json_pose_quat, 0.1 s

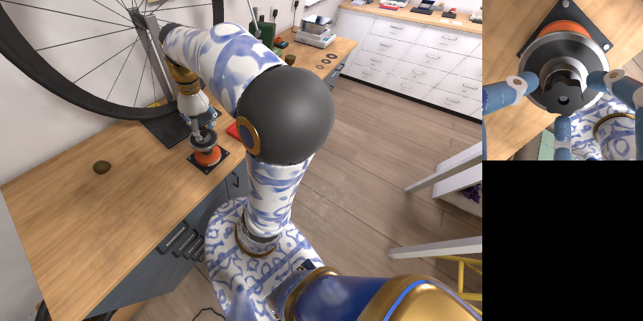R 407 -1 158, 0 1 -100, -88 -48 -1, 51, tips 0 -34 146, 29 16 147, -29 17 147. Base. Camera -1 111 554, 47 -32 -83, -57 -82 0
{"arm": {"position": [0.407, -0.001, 0.158], "rotation": [0.005, -0.860, 0.510, 0.003], "gripper": 0.051, "thumb": [0.000, -0.034, 0.146], "index": [0.029, 0.016, 0.147], "middle": [-0.029, 0.017, 0.147]}, "base": [0.000, 0.000, 0.000]}

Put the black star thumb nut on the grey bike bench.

{"arm": {"rotation": [0.005, -0.861, 0.509, 0.003], "gripper": 0.046, "thumb": [0.000, -0.031, 0.146], "index": [0.025, 0.015, 0.147], "middle": [-0.026, 0.015, 0.147]}}
